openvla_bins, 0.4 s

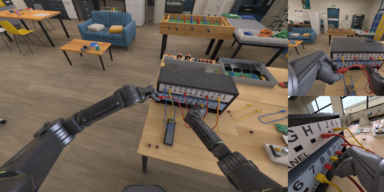R 382 78 812, 7 -22 97, 100 6 -6, 0, tips 10 30 105, 14 45 106, 6 36 54, -8 34 49, -18 34 44. L 71 8 574, 67 48 57, 3 74 -67, 3, tips 14 -27 104, 14 -49 105, 6 -38 53, -8 -35 47, -18 -35 43. Base. Head 0 48. Camera 743, 0 -67 -74

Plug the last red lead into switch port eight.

129 127 128 128 128 128 0 128 128 128 128 128 128 128 129 127 128 129 127 128 129 127 128 128 127 129 128 128 0 128 128 128 128 128 128 128 128 128 128 128 128 128 128 128 128 128 128 128 128
